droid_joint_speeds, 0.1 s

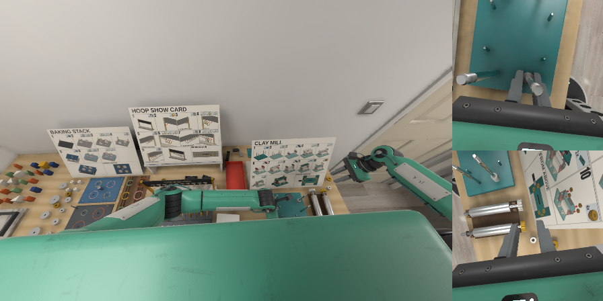R joints -14 68 -3 88 -86 72 -94, 413 -563 157, 4 41 -91, 100 -8 0, 30. L joints 35 -5 -95 79 -144 58 -1, 301 -262 38, -2 -42 -91, -100 4 0, 16. Torso joints 906. Base. Camera 126 -9 836, 58 -3 -82, -6 -100 0

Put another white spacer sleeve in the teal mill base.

[0.00, 0.00, 0.00, 0.00, 0.00, 0.00, 0.00, 0.73, 0.00, -0.01, 0.00, -0.02, 0.00, -0.01, -0.01, 1.00, 0.000, 0.000, 0.000, 0.00]
